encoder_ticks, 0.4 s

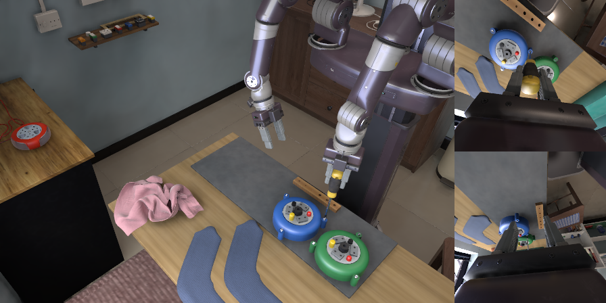R joints 8 25 63 83 65 29 -161, 361 -129 165, -1 45 -89, -100 0 1, 52. L joints -7 27 38 95 1 18 29, 414 143 221, 1 -1 -100, -38 92 -1, 32. Torso joints 870. Base. Camera 1125 474 976, -50 -55 -67, -74 67 0
2134,2334,2765,2993,2793,2380,220,52,1965,2357,2484,3134,2057,2258,2380,32,870,0,0,2048

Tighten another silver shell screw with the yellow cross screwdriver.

2134,2334,2765,2993,2793,2380,220,52,1965,2358,2480,3138,2058,2256,2996,15,870,0,0,2048
